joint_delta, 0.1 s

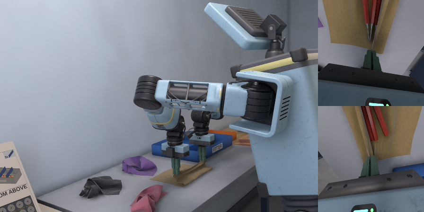R joints 98 28 -105 104 -99 74 -13, 418 -101 55, -1 0 -100, 100 1 -1, 2. L joints 112 25 -123 105 -89 59 -13, 420 114 57, 0 -1 -100, -100 1 0, 2. Torso joints 496. Base. Camera -379 1241 534, 61 -78 -14, -79 -61 -5

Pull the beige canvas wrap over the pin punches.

R504509500535495507526501 L510506499536491505529501 B500500500
